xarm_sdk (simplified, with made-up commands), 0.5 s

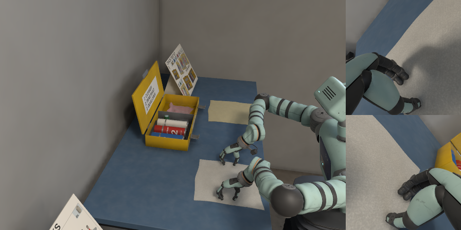R 506 -106 14, 0 0 -100, 100 0 0, 35, tips 13 15 104, 18 63 105, 3 63 105. L 502 123 13, 0 0 -100, -100 0 0, 36, tips 13 -15 104, 18 -64 105, 3 -63 105. Base. Camera 565 1129 946, 15 -86 -49, -98 -18 2
right.set_servo_cartesian([505.6, -105.6, 13.8, -179.8, 0.0, 90.0])
right.set_gripper_position(373)
right.move_thumb(12.8, 15.4, 104.2)
right.move_index(18.0, 63.4, 105.3)
right.move_middle(3.2, 63.3, 105.2)
left.set_servo_cartesian([502.5, 123.2, 12.7, -179.9, 0.1, -90.1])
left.set_gripper_position(379)
left.move_thumb(12.7, -15.1, 104.3)
left.move_index(17.6, -63.8, 105.4)
left.move_middle(3.3, -63.4, 105.1)
base.move(0.0, 0.0, 0.0)

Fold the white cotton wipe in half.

right.set_servo_cartesian([505.6, -106.1, 11.5, -179.8, 0.0, 90.0])
right.set_gripper_position(374)
right.move_thumb(12.9, 15.2, 104.2)
left.set_servo_cartesian([502.3, 123.3, 9.3, -179.9, 0.1, -90.1])
left.set_gripper_position(382)
left.move_thumb(12.8, -14.9, 104.3)
left.move_index(17.6, -64.0, 105.4)
left.move_middle(3.3, -64.2, 105.2)
